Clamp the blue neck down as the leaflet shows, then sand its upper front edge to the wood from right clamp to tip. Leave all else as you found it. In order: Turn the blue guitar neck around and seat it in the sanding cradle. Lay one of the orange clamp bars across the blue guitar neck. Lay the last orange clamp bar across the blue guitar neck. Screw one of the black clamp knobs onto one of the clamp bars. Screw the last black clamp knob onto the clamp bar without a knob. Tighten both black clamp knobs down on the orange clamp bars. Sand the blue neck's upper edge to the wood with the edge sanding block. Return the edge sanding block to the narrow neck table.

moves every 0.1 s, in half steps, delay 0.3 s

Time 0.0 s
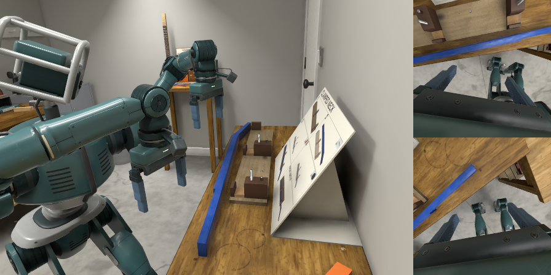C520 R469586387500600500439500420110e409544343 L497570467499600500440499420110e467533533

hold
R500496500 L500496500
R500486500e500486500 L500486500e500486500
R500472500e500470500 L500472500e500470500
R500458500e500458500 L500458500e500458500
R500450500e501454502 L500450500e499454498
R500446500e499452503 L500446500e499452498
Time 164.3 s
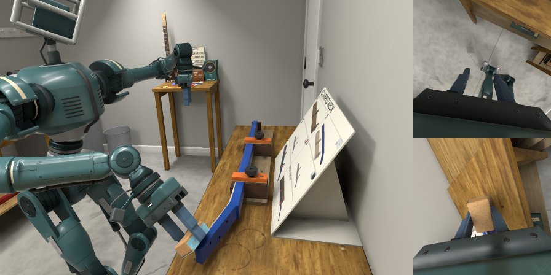C520 R487601365562571467438571534039e379557370 L474574550499600501488501401053e440542612

R524510529
R537510553
R543510566
R542510564
R542510564
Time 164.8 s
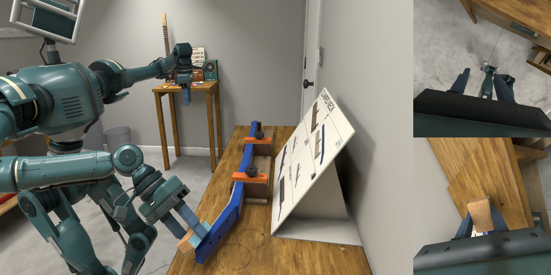C520 R488600368562571466438571534039e380557370 L474573550499600501488501401053e440542612

R542512564
R542512564
R541512567500496500500
R539512566500488500500
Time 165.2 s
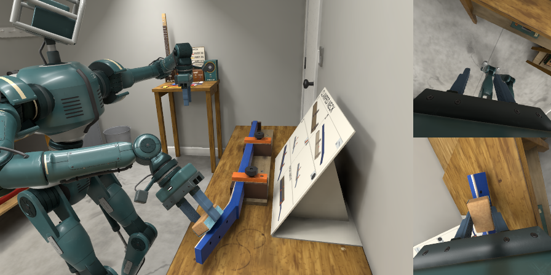C520 R495600381562571466438571534039e390559375 L474573550499600501488501401053e440542612

R537512567500480500500
R538512569503472501500
R535514568503472501500
R533516568501474502500
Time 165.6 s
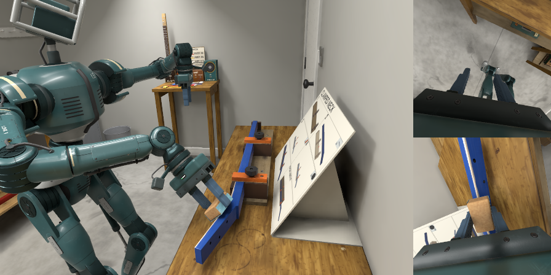C520 R502600394563571468437571531039e398560381 L474574550499600501488501401053e440542612

R534518575500480500500
R534518579500488500500
R522520545
R508520494
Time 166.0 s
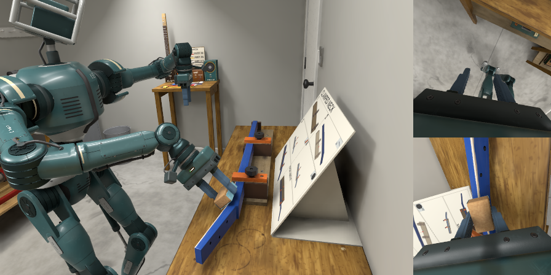C520 R507600406568571480432571520039e402560384 L474573550499600501488501401053e440542612

R494518448501506502500
R482514421501516502500
R473510411499526503500
R472506414497534503500
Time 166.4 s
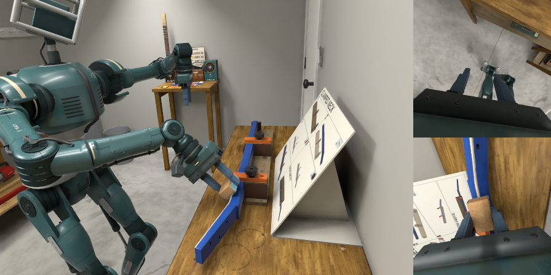C520 R509600413569570482432571517039e406561387 L474574550499600501488501401053e440542612

R473506420499530503500
R469506422500520500500
R463506418498512501500
R463504422
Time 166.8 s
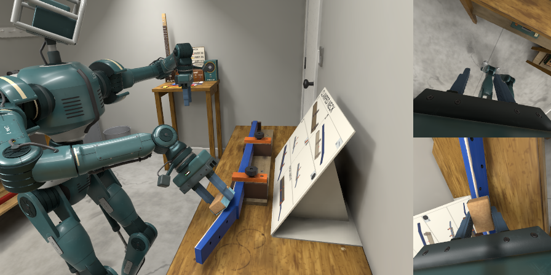C520 R503600397564571472435570530039e400561382 L475574550499600501488501401053e440542612

R464504426
R465506423500500500500
R465508423
R463508422
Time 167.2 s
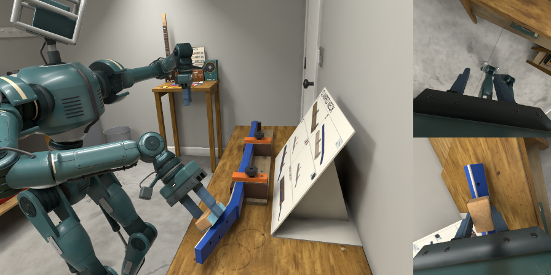C520 R495601382562571467438571534039e392560376 L475574550499600501488501401053e440542612

hold
R507510501
R531510543
R541510562
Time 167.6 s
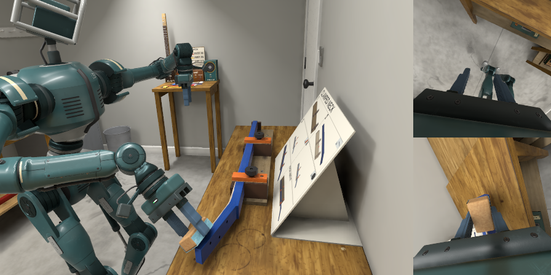C520 R488601367562571466438571534039e381559371 L474574550499600501488501401053e440542612

R543510566
R543510566
R542512564
R544512568
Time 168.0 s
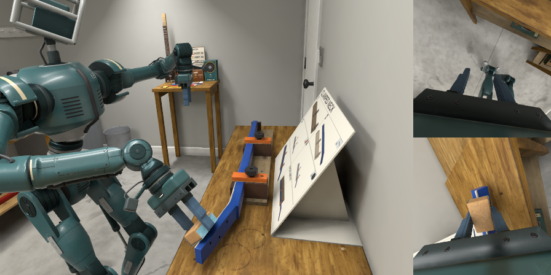C520 R492600375562571466438571534039e384559372 L474574550499600501488501401053e440542612

R541512567500496500500
R539512566501488502500
R539512566501480502500
R538512569502472499500
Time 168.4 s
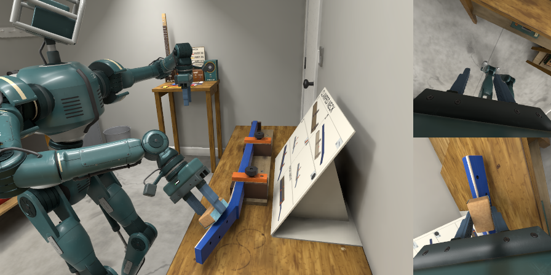C520 R499600388562571466438571534039e394561378 L474574550499600501488501401053e440542612

R536514569502472499500
R534516570501474502500
R535516577501478502500
R534518579
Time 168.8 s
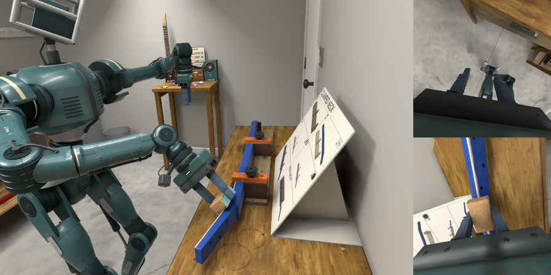C520 R505600400566570475434571525039e400561382 L474573550499600501488501401053e440542612

R522518545
R510520493
R495516450501506502500
R482514421501516502500
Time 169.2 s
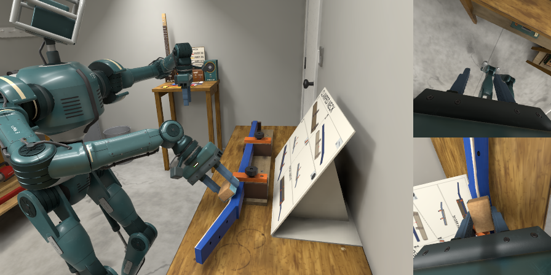C520 R509600413569571482432571518039e405562387 L474573550499600501488501401053e440542612

R473510411501526502500
R473508416496534502500
R473506422498530501500
R469506422498520501500
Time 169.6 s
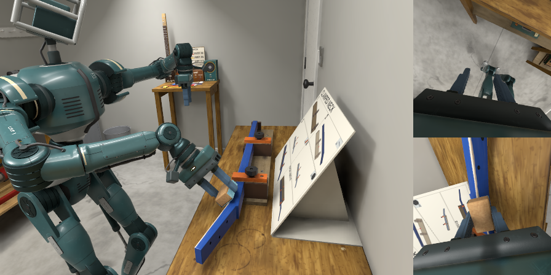C520 R506600405568571480433571522039e402562384 L474574550499600501488501401053e440542612

R464504420500510500500
R463506422500504500500
R463506424
R466506425501500502500
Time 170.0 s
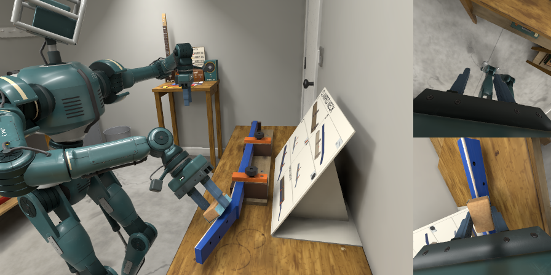C520 R499601389562571467438571533039e397562380 L475574550499600501488501401053e440542612

R465506423
R464508422
R471508436
R486508465
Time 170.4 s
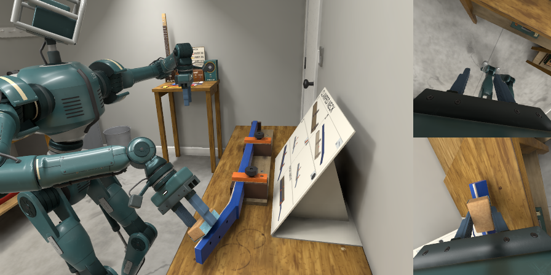C520 R492600375562571467438571534039e386560373 L474574550499600501488501401053e440542612

hold
hold
hold
R510510508
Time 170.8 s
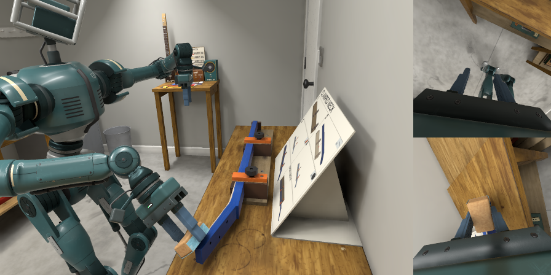C520 R487600365562571467438571534039e379559370 L474574550499600501488501401053e440542612

R523510531
R536510556
R543510566
R544510568
R543512566
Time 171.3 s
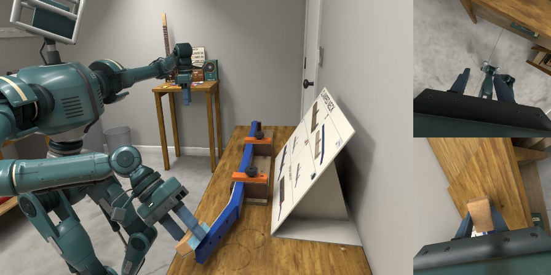C520 R488601368562571467438571534039e382560372 L474573550499600501488501401053e440542612

R542512564
R542512564
R541512567500496500500
R539512566500490500500
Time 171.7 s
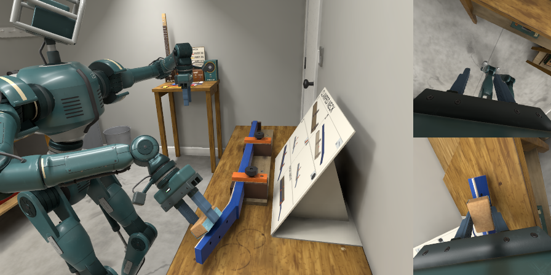C520 R496600381562571467438571534039e392562377 L474573550499600501488501401053e440542612

R539512566500480500500
R538512569503470501500
R537514571501470502500
R534516570501474502500
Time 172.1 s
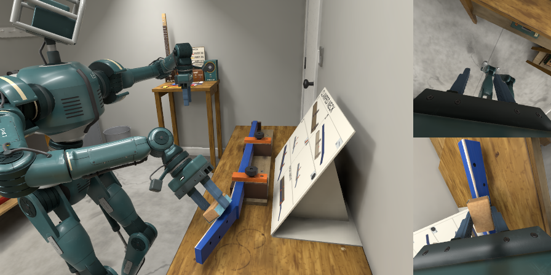C520 R501600392563571467437571532039e398563381 L474574550499600501488501401053e440542612

R535518577503480501500
R534518579
R522518545
R508520494
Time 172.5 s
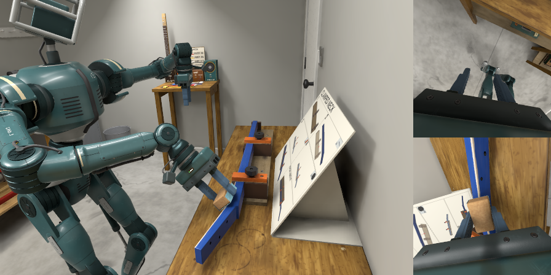C520 R506600404567571479432571521039e402563384 L474573550499600501488501401053e440542612

R493518451498504501500
R482514422500514500500
R474510413501526502500
R473506416497536503500
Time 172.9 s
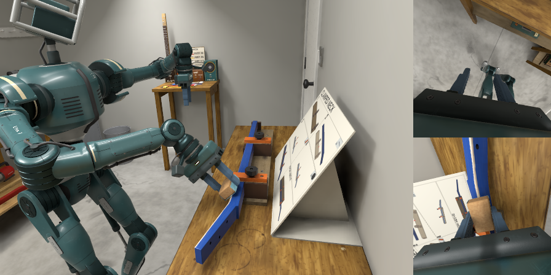C520 R509600414569571483432571518039e406563388 L474574550499600501488501401053e440542612

R471506421498530501500
R467506423498520501500
R464504420
R465504423
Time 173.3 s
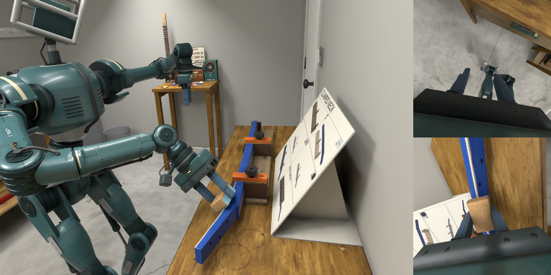C520 R504600399565571473435571528039e400563382 L475574550499600501488501401053e440542612

R466506425502502499500
R466508425
R465508423501500502500
R464508422
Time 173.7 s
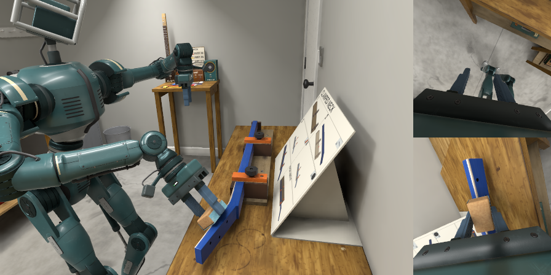C520 R496601383562571467438571533039e391562377 L475574550499600501488501401053e440542612

R480510450
R506510499
R529510540
R541510562
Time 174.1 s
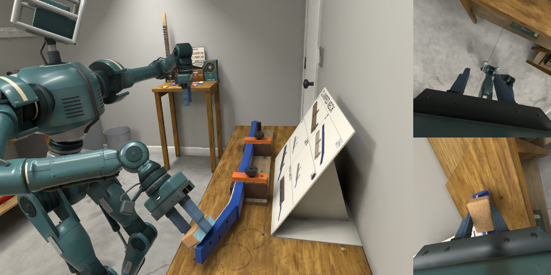C520 R489600369562571466438571534039e381561371 L474574550499600501488501401053e440542612

R543510566
R545512570
R542512564
R540512565
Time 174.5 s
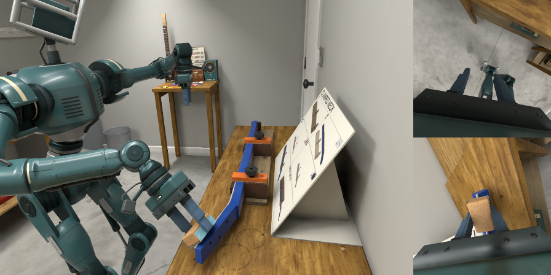C520 R491600373562571466438571534039e384561373 L474573550499600501488501401053e440542612

R544510568502494499500
R539510568500488500500
R538512569500480500500
R538512569502472499500
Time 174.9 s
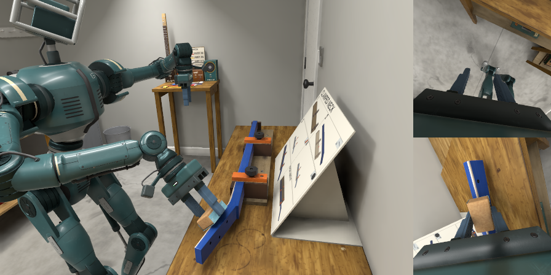C520 R498600386562571466438571534039e394563378 L474573550499600501488501401053e440542612

R535514568503470501500
R536516569501474502500
R534516575503480501500
R534518579
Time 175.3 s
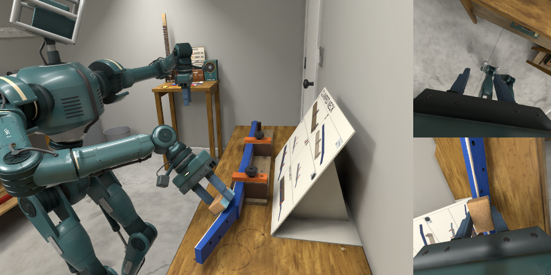C520 R504600399566570473435571527039e400564383 L474573550499600501488501401053e440542612

R523518547
R509520496498498501500
R495516450498504501500
R482514421501516502500
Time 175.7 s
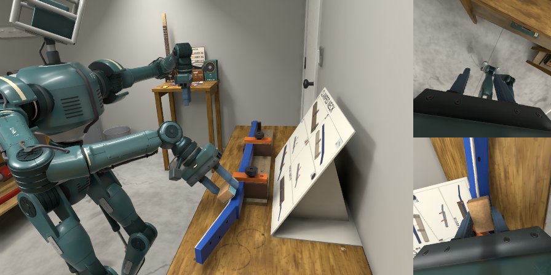C520 R509600412568571482432571519039e405564387 L474573550499600501488501401053e440542612

R474510413501526502500
R473506416496534502500
R472506423498530501500
R469506422498520501500
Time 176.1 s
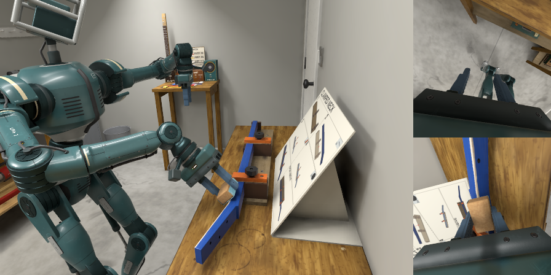C520 R507600407568571481433571521039e402564385 L474574550499600501488501401053e440542612

R464504422499510503500
R463504424
R464506426
R466506425
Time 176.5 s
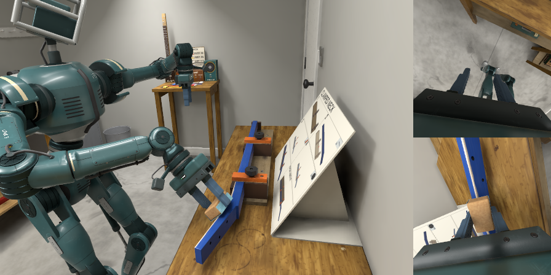C520 R500601391563571467437571533039e396564380 L475574550499600501488501401053e440542612

R465506423
R464508420
R472508438
R487508466
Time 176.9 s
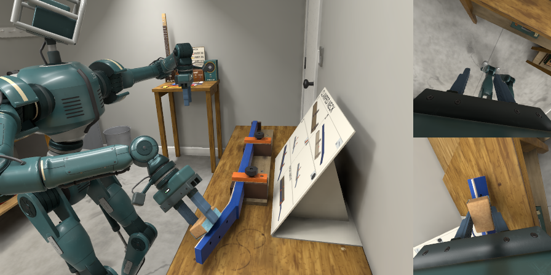C520 R493601377562571467437570533039e386562374 L474574550499600501488501401053e440542612

hold
hold
hold
R501476497
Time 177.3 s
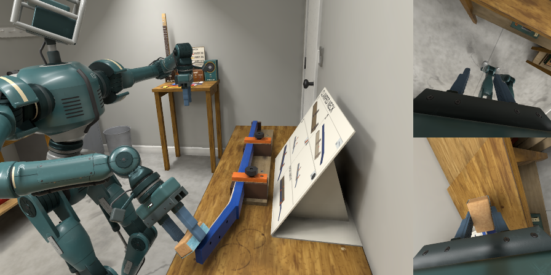C520 R487601365562571467438571533039e378561370 L474574550499600501488501401053e440542612

R500448500
R496424520503502503500
R485422540507504510500
R476442564511508519500
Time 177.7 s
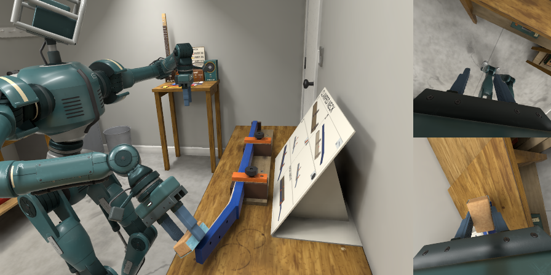C520 R487596365562571467437570534039e378559370 L475574550499600501488501401053e440542612

R467470578515512528500
R463484589519512531500
R463486592521512532500
R463486592521514532500
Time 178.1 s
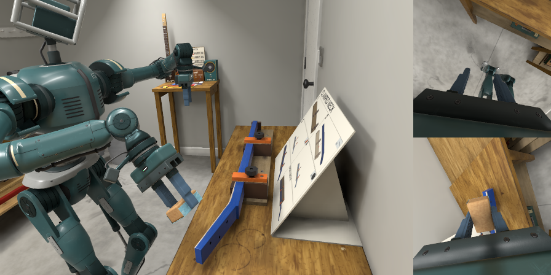C520 R483585374553578469433562540039e381554370 L475574550499600501488501401053e440542612

R463486593520514530500
R463486593522512529500
R463486593525512530500e542476525
R463484593525514530500e539458524
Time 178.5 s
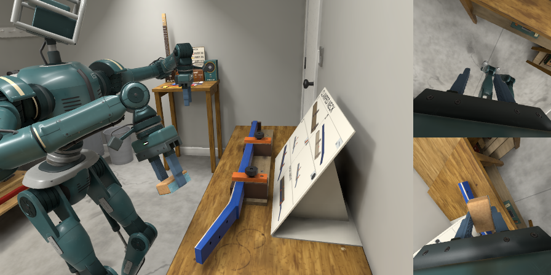C520 R474581395529593478425537556039e393551375 L475574550499600501488501401053e440542612

R464484591523512527500e531450519
R471486577519510522500e523456516 Le498496501
R477490556516508517500e517468514
R488496532511506510500e508486507
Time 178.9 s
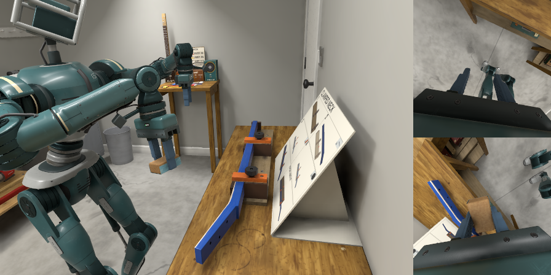C520 R466578414508599493426511566039e400543380 L475574550499600501488501401053e440542612

R496498511e503494503
hold
hold
hold
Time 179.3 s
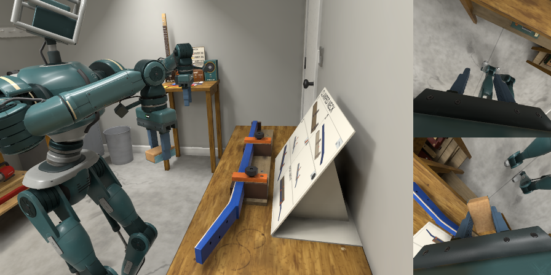C520 R463577422500600500428499570039e402539381 L475574550499600501488501401053e440542612

hold
B501501500
B504504502
B508508504
B512513507
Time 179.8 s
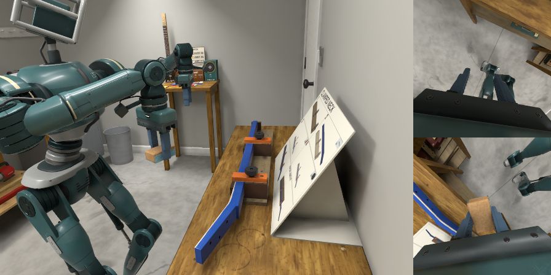C520 R463576422500600500428500570039e402539381 L475574550499600501488501401053e440542612

B516518509
B520522511
B524526512
B527529514
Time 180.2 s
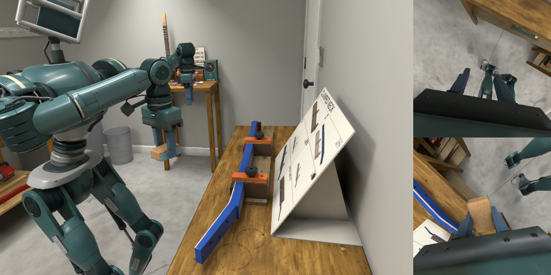C520 R469576425500600501427500569039e411539385 L479574554499600501490501401053e444542617

B530532516
B532535517
B533537518
B534539519
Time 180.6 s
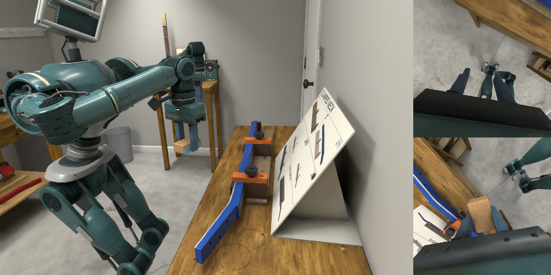C520 R486576436500600500425500566039e430539394 L490574564499600501493501400053e454542627

B536540519
B537540519
B536540519
B535539520
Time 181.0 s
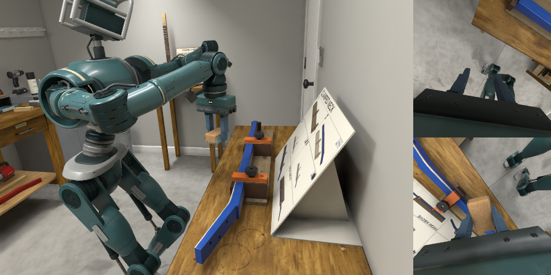C520 R508576452500600500421500562039e455539408 L505574581499600501499501400053e466542641

B535538519
B534536518
B531535516
B528532515
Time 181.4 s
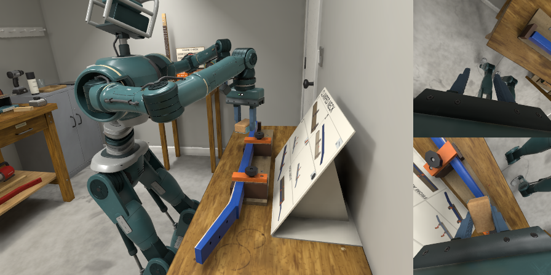C520 R528576468500600500419500558039e473539419 L519574596499600501504501400053e475542653

B526528514
B523524513
B519521510
B515517508
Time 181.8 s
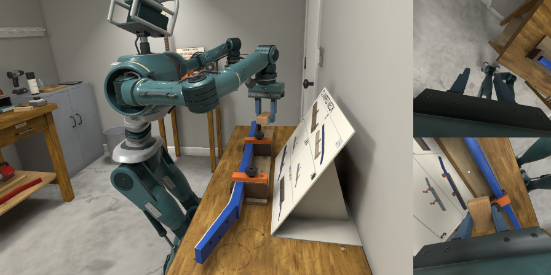C520 R548576487500600500415500553039e499539436 L533574615499600501509501400053e487542670

B511512506
B507507504
hold
hold
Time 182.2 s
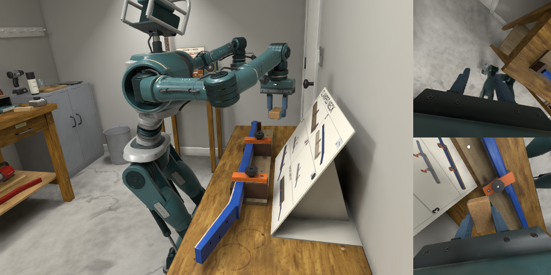C520 R558576496500600500414500551039e508539443 L539574623499600501512501401053e491542676

hold
R520520500
R540540502
R557560500
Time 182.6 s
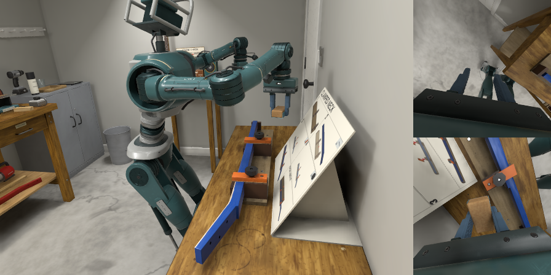C520 R560576499500600500414500551039e511539445 L541574625499600501512501401053e492542678

R567566498
R572572498
R571574501499498498500
R562574501
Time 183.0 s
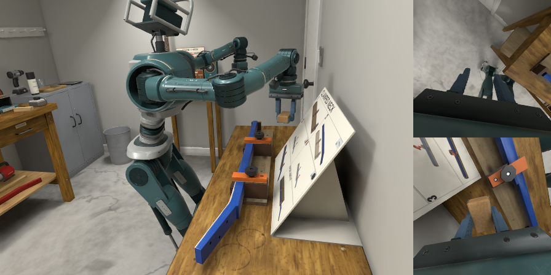C520 R567583499499600501414499551039e513542448 L541574625499600501512501401053e492542678

R550572499
R530564499
R513558501
R504546500
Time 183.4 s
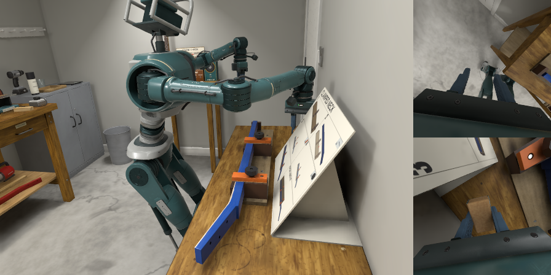C520 R581599499499600500413499550039e519548458 L541574625499600501512501401053e492542678

R500534500
R500518500
hold
hold
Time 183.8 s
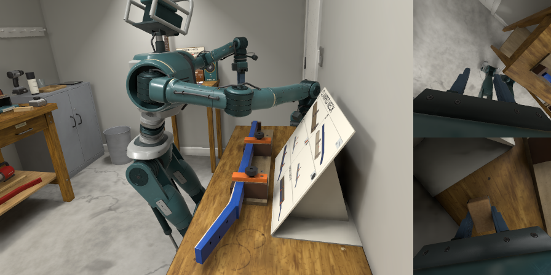C520 R586611498500600500413499550039e520553462 L541574625499600501512501401053e492542678

hold
hold
hold
R501498502
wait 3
